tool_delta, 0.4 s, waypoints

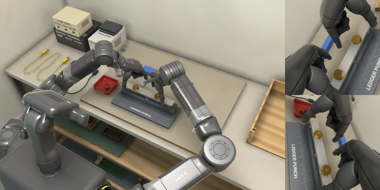R 13 892 825, 0 100 0, -34 0 94, 61, tips 15 -6 124, 16 96 127, 6 44 74, -10 40 66, -22 39 59. L -80 892 881, 0 100 0, -91 0 -42, 62, tips 15 6 125, 15 -98 126, 6 -44 74, -10 -40 66, -22 -39 59. Base. Camera 1876, -4 74 67, 100 6 0

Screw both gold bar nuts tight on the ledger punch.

R500500503500500424477t500519486i500486486m500500498r500500500l500500500 L500499503500500424473t501481486i502521482m500500500r500500500l500500500 B500500500
